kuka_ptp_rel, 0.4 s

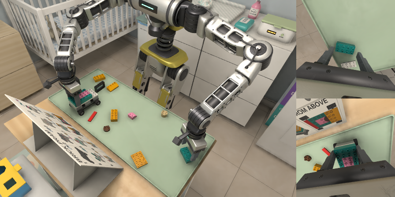R joints 75 8 -93 55 -99 78 -133, 540 -50 81, 0 0 -100, 2 -100 0, 63. L joints 84 84 -116 94 -93 58 -15, 341 489 52, 0 0 -100, -44 -90 0, 72. Torso joints 456. Base. Camera 789 657 787, -52 -48 -71, -71 71 4

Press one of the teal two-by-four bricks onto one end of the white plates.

R: PTP_REL {A1 0.07, A2 0.19, A3 -0.01, A4 0.40, A5 -0.12, A6 -0.10, A7 0.24}
R: GRIP(75.5)
L: PTP_REL {A1 -0.04, A2 0.00, A3 -0.04, A4 -0.01, A5 -0.01, A6 -0.10, A7 0.00}
